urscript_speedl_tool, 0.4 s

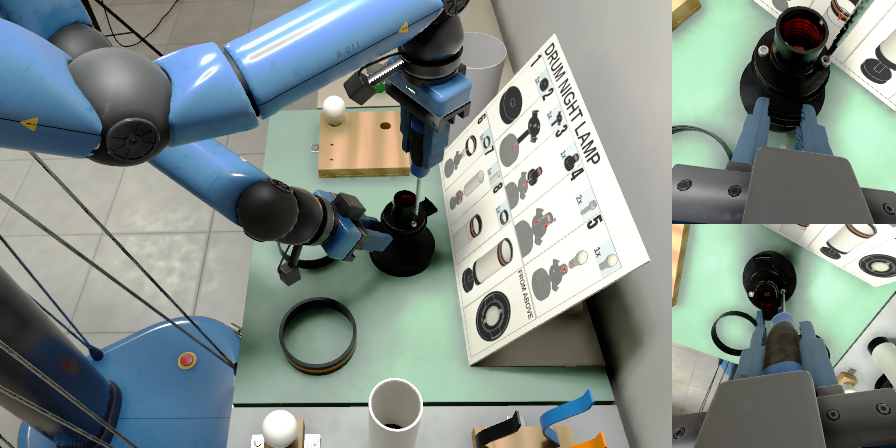R 89 499 517, 2 100 1, 58 -1 -81, 29. L 28 673 513, 61 71 36, 50 0 -87, 28. Base. Camera 1554, -4 78 62, 100 5 0

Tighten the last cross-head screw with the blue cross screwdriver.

speedl(in_tool([0.000, 0.001, -0.001, 0.02, 0.01, -0.82]), a=5) # right
rq_move(200) # right
speedl(in_tool([0.000, 0.000, 0.000, 0.00, 0.00, 0.00]), a=5) # left
rq_move(255) # left
set_base([0.000, 0.000, 0.000])
